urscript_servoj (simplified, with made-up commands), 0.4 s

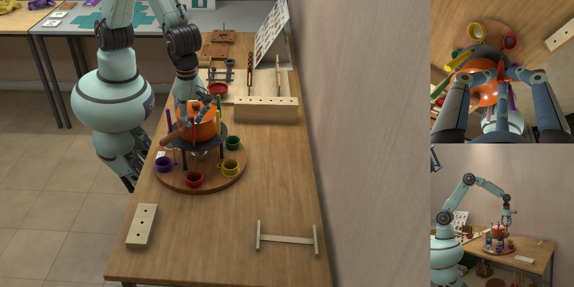R joints 52 25 95 6 56 110, 321 -401 241, 1 0 -100, -97 -26 -1, 20, tips 0 -18 146, 16 9 146, -16 9 146. Torso joints 298. Base. Camera 494 -1322 882, -9 78 -62, 100 9 -3
servoj([0.9007, 0.4433, 1.6495, 0.1123, 0.9834, 1.9194])
rq_move(218)
set_thumb([0.000, -0.018, 0.146])
set_index([0.016, 0.009, 0.146])
set_middle([-0.016, 0.009, 0.146])
set_torso([0.298])
set_base([0.000, 0.000, 0.0000])

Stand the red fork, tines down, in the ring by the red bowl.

servoj([0.9016, 0.4356, 1.6432, 0.1111, 0.9970, 1.9202])
rq_move(209)
set_thumb([0.000, -0.021, 0.147])
set_index([0.018, 0.011, 0.147])
set_middle([-0.018, 0.010, 0.147])
